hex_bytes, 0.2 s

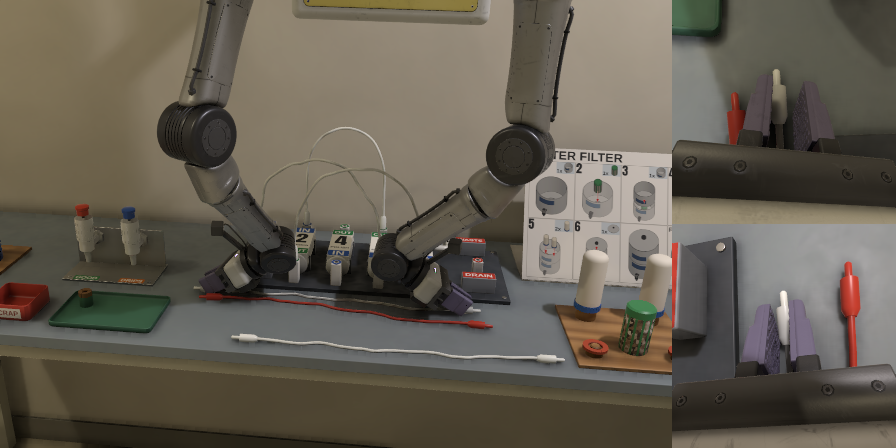R 268 665 1212, 84 54 -6, -8 0 -100, 12. L -245 665 1281, -82 53 20, 23 0 97, 21. Base. Camera 678, 1 38 92, 100 -2 0

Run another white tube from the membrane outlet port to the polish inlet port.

800800800800800800FFF7FF802802800800800FF4800800800
